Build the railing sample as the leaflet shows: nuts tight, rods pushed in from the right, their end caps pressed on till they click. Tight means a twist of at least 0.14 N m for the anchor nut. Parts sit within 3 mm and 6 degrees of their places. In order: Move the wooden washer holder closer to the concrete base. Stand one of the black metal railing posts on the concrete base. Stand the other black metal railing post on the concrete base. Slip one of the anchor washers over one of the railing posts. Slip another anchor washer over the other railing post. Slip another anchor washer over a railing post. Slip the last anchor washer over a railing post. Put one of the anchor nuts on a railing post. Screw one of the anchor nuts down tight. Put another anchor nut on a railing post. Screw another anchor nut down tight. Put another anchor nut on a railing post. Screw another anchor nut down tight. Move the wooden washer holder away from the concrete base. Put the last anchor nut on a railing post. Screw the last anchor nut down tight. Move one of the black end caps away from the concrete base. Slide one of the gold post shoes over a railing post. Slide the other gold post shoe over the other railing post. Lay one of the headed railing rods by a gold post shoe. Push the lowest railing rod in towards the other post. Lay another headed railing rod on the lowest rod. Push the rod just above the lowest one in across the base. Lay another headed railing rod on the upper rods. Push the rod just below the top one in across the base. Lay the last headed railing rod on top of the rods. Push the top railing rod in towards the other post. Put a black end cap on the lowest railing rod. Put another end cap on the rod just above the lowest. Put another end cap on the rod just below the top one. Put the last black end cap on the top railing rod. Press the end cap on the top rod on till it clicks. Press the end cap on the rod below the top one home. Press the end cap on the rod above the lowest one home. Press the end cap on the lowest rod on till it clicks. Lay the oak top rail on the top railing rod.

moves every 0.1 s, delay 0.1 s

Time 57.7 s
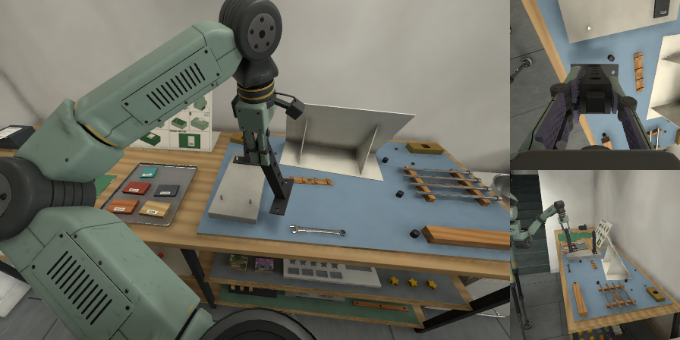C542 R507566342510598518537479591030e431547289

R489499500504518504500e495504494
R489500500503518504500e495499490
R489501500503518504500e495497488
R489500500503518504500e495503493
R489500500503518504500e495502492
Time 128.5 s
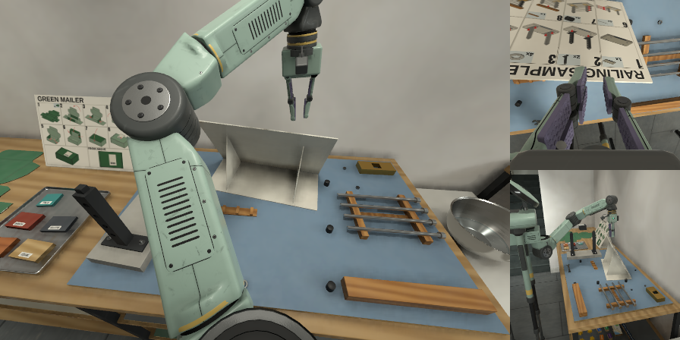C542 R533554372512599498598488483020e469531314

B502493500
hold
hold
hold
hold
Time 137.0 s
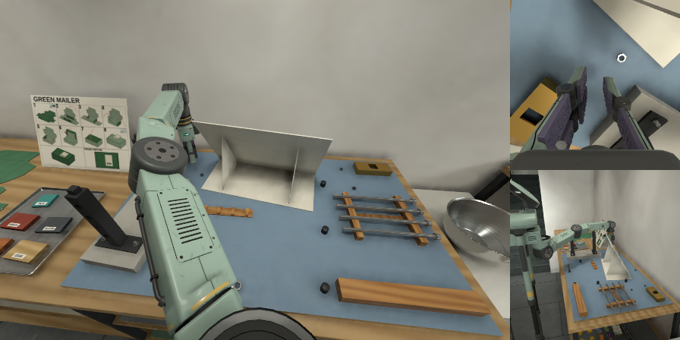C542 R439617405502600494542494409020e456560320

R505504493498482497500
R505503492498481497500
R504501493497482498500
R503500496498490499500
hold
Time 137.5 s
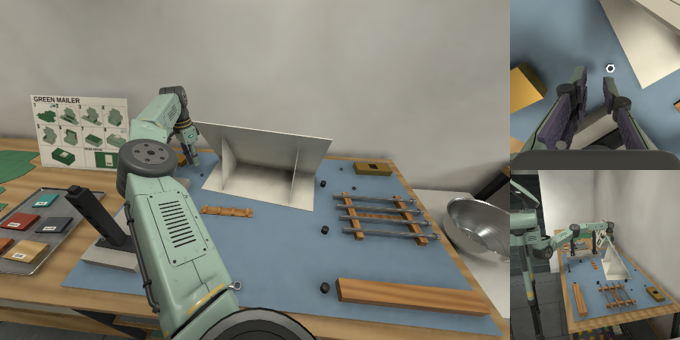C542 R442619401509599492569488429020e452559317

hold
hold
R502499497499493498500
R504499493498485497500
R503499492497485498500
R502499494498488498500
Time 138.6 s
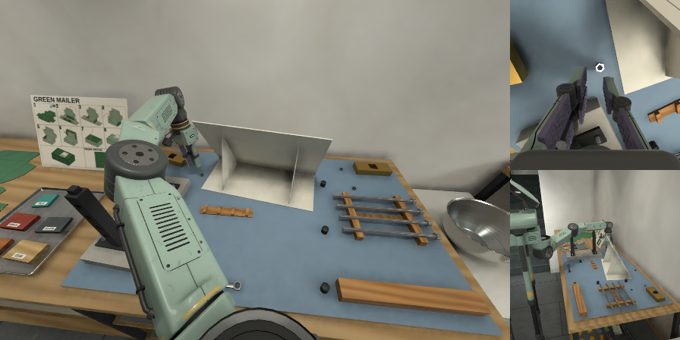C542 R443618398514599491584483448020e449558314

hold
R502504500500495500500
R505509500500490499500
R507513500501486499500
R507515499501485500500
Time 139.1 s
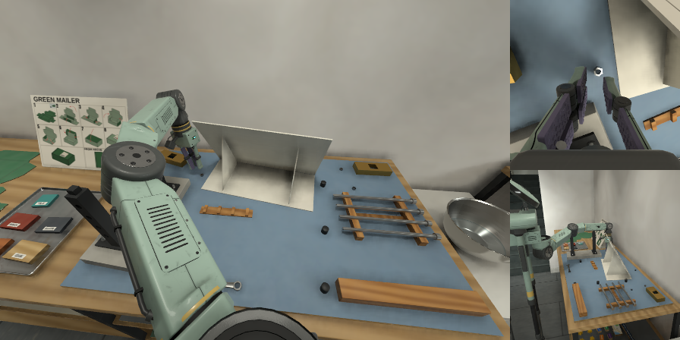C542 R445621398516598492588482456020e448558313

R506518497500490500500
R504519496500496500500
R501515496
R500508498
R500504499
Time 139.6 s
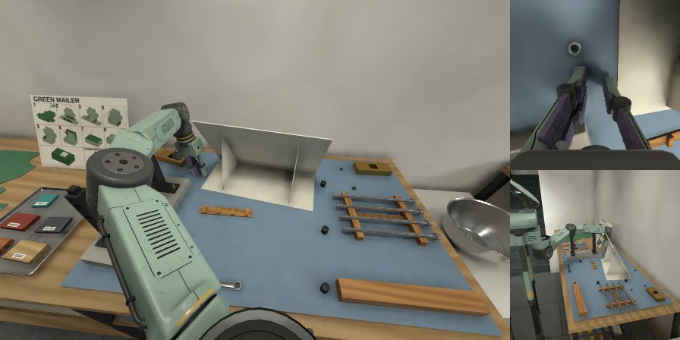C542 R447630396516599495593483468020e443559310

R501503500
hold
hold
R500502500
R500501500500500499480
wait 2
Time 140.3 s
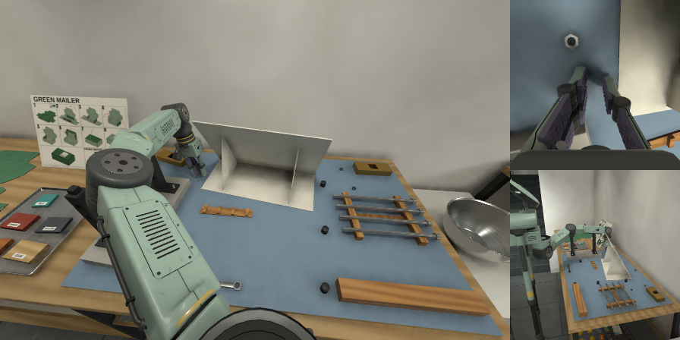C542 R447630396516599495593483468017e443559310

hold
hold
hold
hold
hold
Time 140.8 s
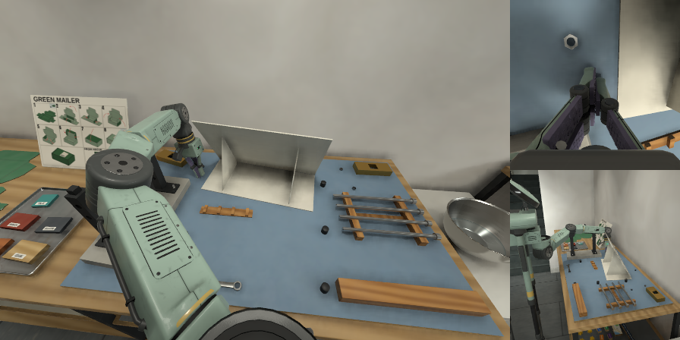C542 R447630396517598495593482468000e443559310

R500497500
R500495500500500500520
R499493500
R498491500
R498489501
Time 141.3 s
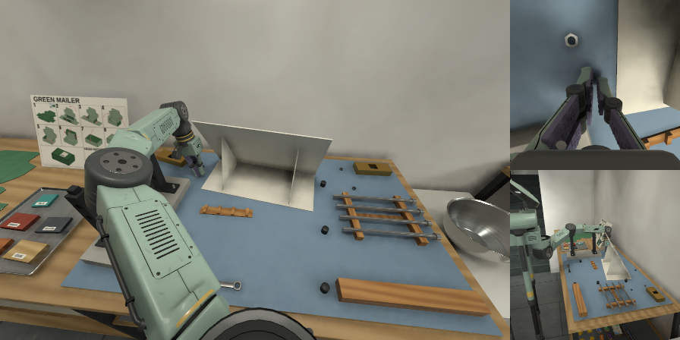C542 R447628396517598495593482468008e443559310

R498487501
R498490501
R499494500
R500497500
hold
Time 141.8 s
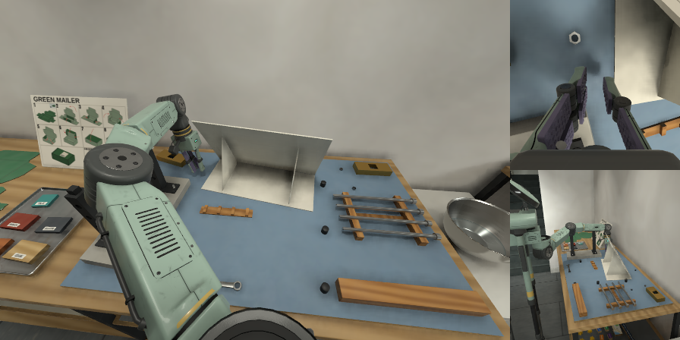C542 R446623396517598495593482468020e444557310

hold
hold
R499500503501504500500
R498499505502509500500
R497498506503513500500
R497497507504516500500
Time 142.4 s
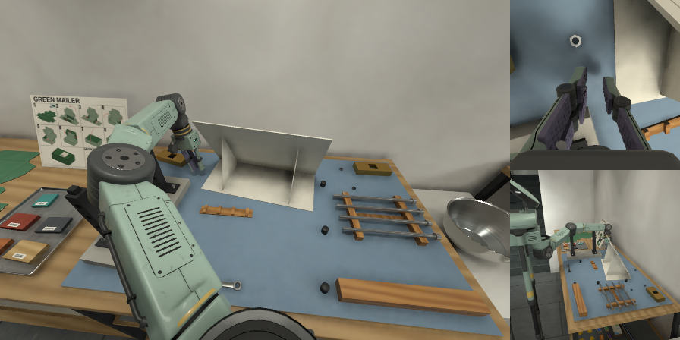C542 R445622398516599495591483462020e445557311

R496496508504517500500
R496496508504517500500
R496497508504517500500
R497497508505517500500
R499498508505517500500
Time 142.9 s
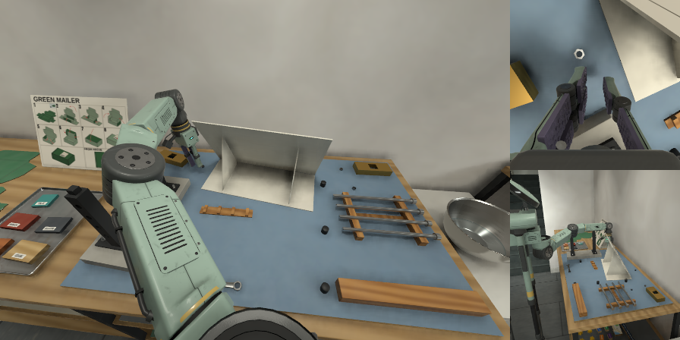C542 R443620402516599497574487434020e448559314

R501498508504516500500
R504498508504517500500
R505499508504517500500
R505499507504516500500
R505499507505516500500
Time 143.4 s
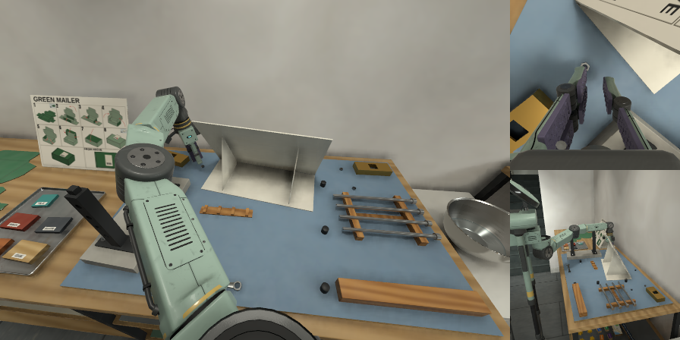C542 R444619406516599500551492415020e451561317

R505499508505516500500
R504499507504515500500
R504500505503512500500
R503500504502508500500
R501499502
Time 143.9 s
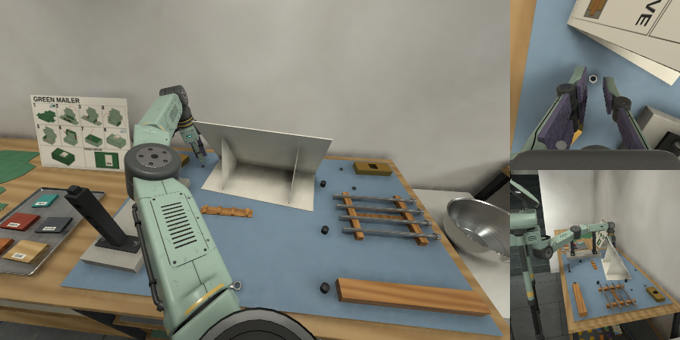C542 R447619410517599503522500402020e453562319

hold
hold
hold
R499508500
R499517500500501500500
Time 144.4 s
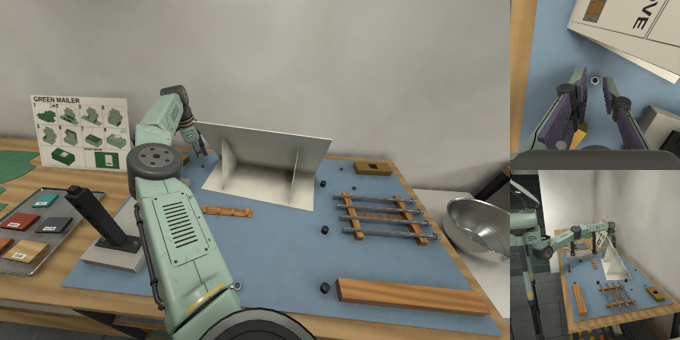C542 R447619410517599504519501402020e454563319

R498523500
R499523500
R500517499
R500511500
R500505500
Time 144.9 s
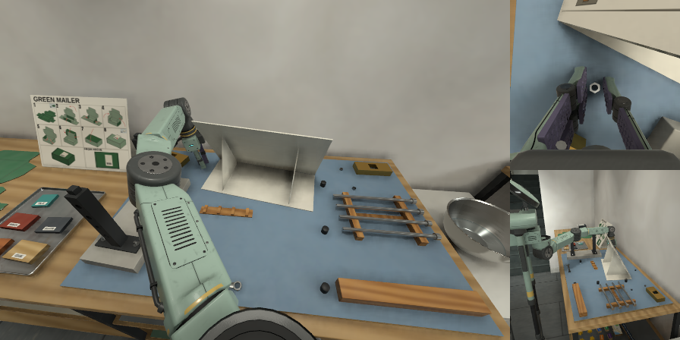C542 R447629410517599503518500402020e452567319

hold
hold
hold
R500501500499500499492
hold
hold
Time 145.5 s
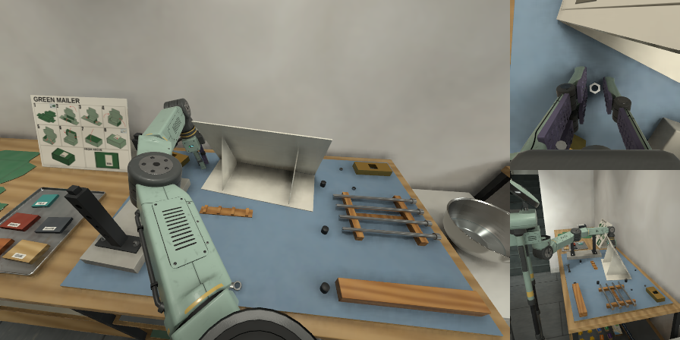C542 R447630410517598503518500402019e452568319

hold
R500501500500500500500
hold
hold
R500501500500500500494
R500501500500500500494
R500501500500500500494
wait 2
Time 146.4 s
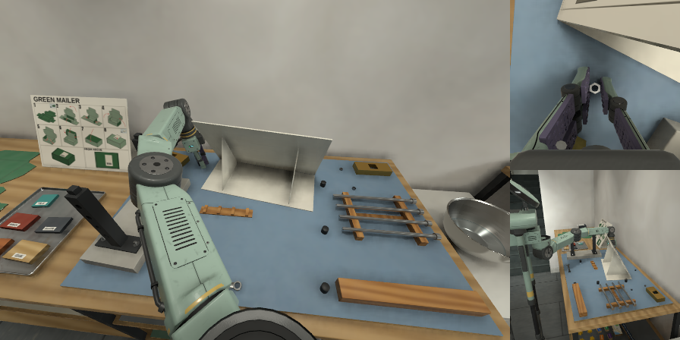C542 R447630410517598503518500402013e453568319

hold
hold
hold
hold
hold
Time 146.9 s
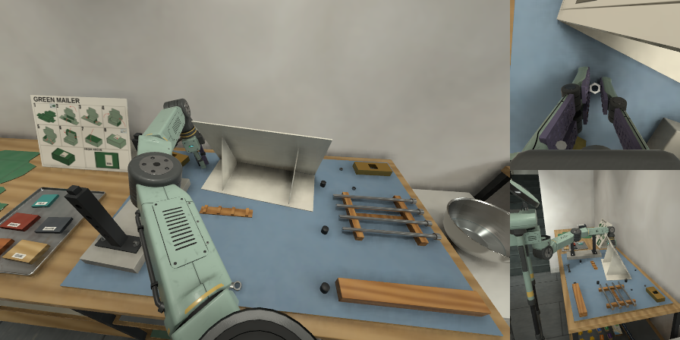C542 R447630410517598503518500402012e452568319

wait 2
R499494500
R497488499
R490483497501501500500
R481482495501502500500
R469482491501503500500
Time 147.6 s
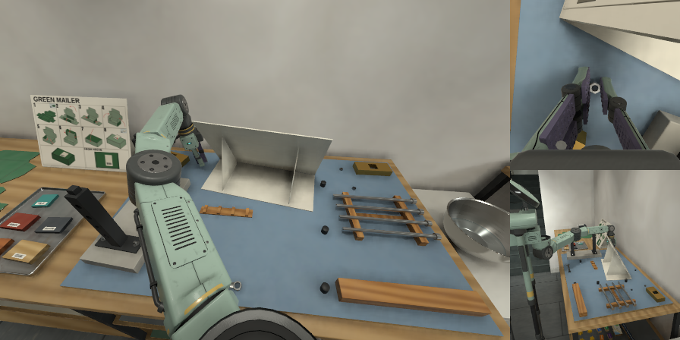C542 R445626410517598504518501402012e452566319

R461483487502503500500
R457483483503503500500
R456483481503503500500
R458483479503504500500
R459482477503504500500
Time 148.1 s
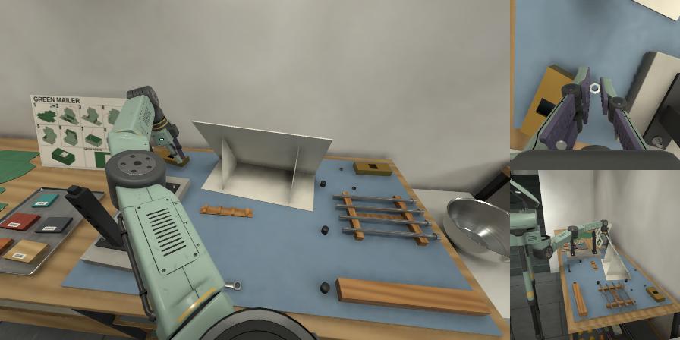C542 R424616402518598507512505401012e447563314

R462482475502505500500
R464483472501506500500
R468486468501507500500
R476490465499509500500
R491499468496511500500
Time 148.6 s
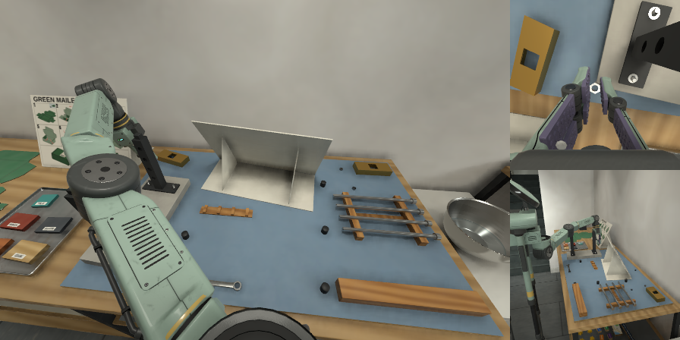C542 R404607387519598509502509400012e438559305

R507509476494512500500
R512512484494510500500
R511509491495506499500e500497497
R507505496497503499500e502497501
R503502499
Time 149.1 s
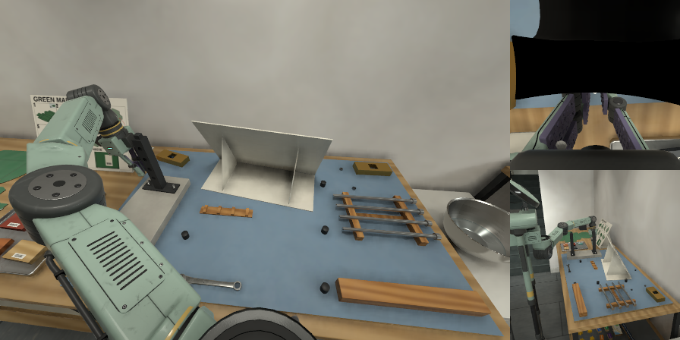C542 R405609376519598498484501401012e432556296

hold
hold
hold
hold
Re503493501
Re506487502
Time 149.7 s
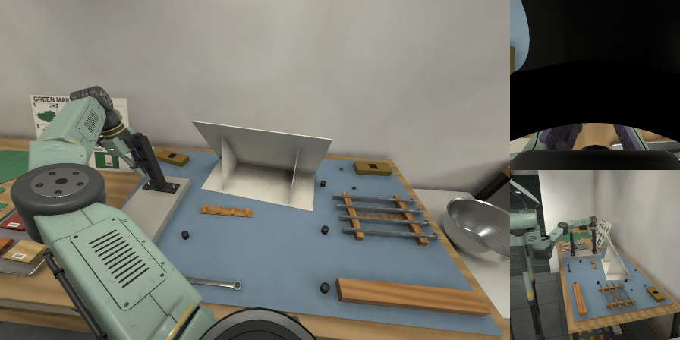C542 R405610375520598497483500401012e432556296

Re508485503
Re508486503
Re508487504
Re509488504
Re509490505
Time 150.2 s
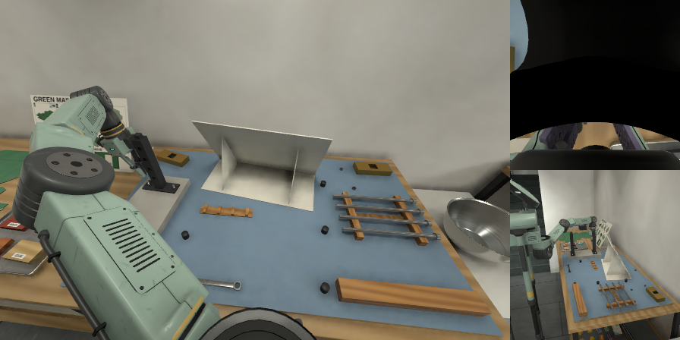C542 R406610375520598496483500401012e436549297

Re509491505
Re508492505
hold
hold
hold
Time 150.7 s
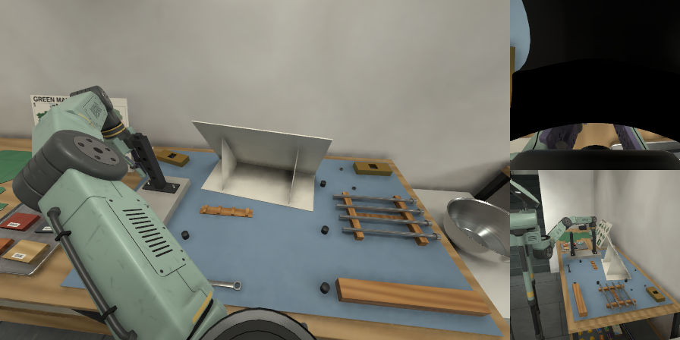C542 R405610375520598497483500401012e440545300

R500507499
R500513499e493506495
R500516499e490509493
R500515499e492508494
R500513499e494507496
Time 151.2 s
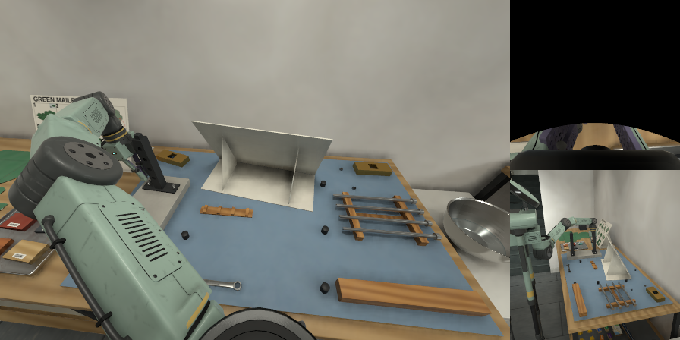C542 R406615375520598497483500401012e437547298

R500509500e496506497
R500506500e496506497
hold
hold
hold
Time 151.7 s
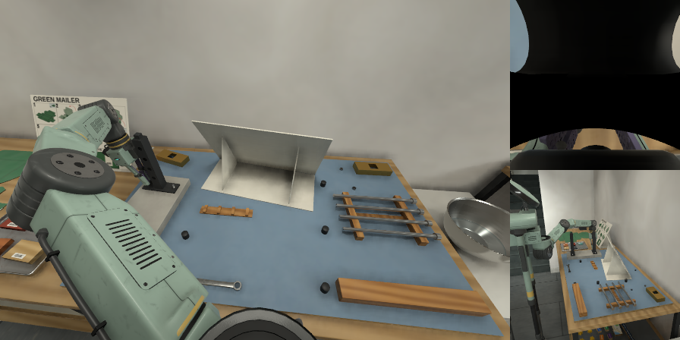C542 R406619375520598496483500401012e435550297

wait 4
R499499500500500500510
R499499500500500500505
hold
hold
R498502500
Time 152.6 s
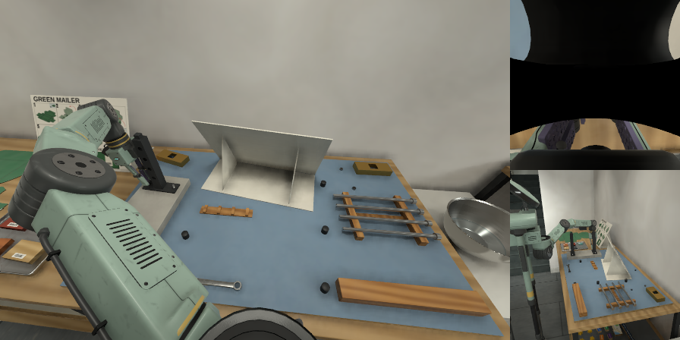C542 R405619375519598496483500401017e435550297

R494504501501500501500
R493504501501500502500
Re497504499
hold
R499500500
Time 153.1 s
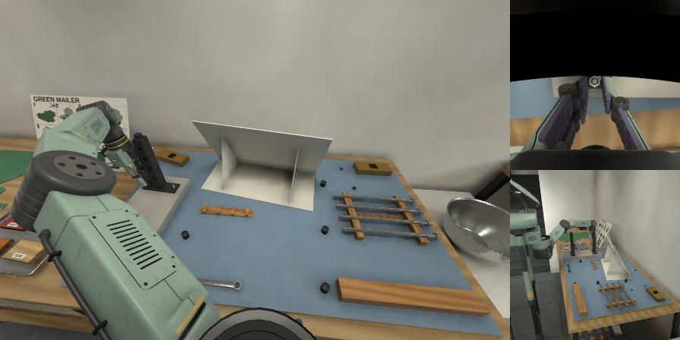C542 R403620375518598497483500401017e434552297

hold
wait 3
R501501500
hold
R500500500
hold
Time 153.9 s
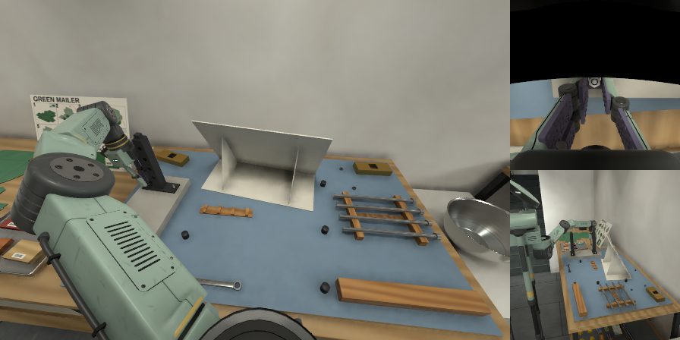C542 R403620375518598497483500401017e434552297

hold
R500500500500500500495
hold
hold
hold
R500500500500503500500e498505500
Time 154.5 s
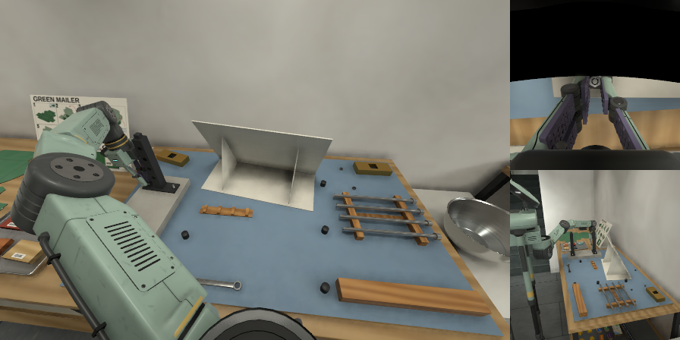C542 R403620375518598497483501401013e434552297

R500500501504523499500e494512498
R500500501508543498500
R501500501510552498500
R501500501510553499500
R501500501510554499500
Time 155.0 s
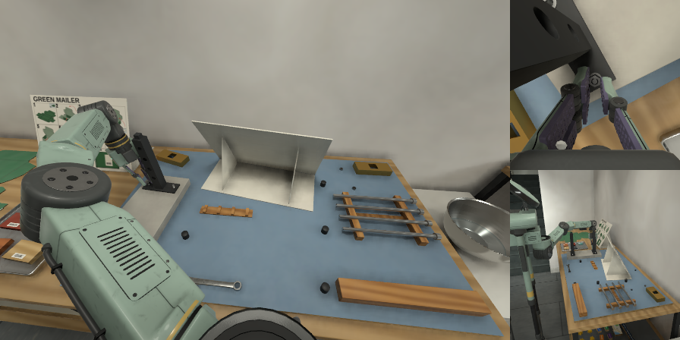C542 R403620376518598497428511432013e432556296

R501500501510555498500
R501500500510555498500
R501500500510553498500
R501500499510554498500
R501500499509551499500
